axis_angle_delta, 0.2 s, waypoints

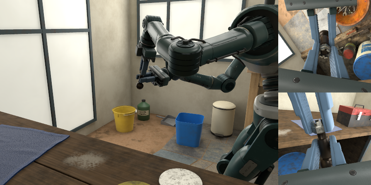R 488 232 164, 49 87 -1, 81 -45 37, 20. L 473 238 202, 31 -22 -92, -62 69 -37, 21. Camera 11 1098 382, 47 -84 -28, -87 -49 -1

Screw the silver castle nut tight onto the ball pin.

right position: 0.0 -0.1 0.1; rotation: 0.52 -0.85 -0.12 0.3; gripper: 0.0
left position: -0.1 0.0 0.0; rotation: 0.32 -0.21 -0.93 28.6; gripper: 0.0
